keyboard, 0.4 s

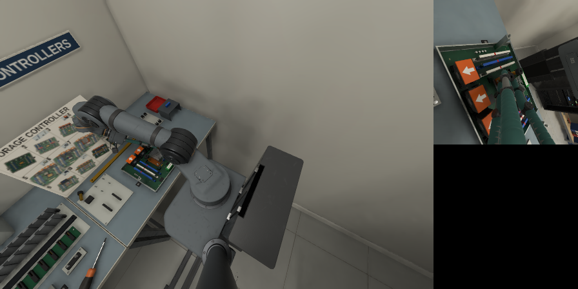R -345 686 405, 79 61 -1, 61 -79 2, 24. Base. Camera 751, 0 86 51, 100 0 0

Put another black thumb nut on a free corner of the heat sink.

> f3 s1 x5
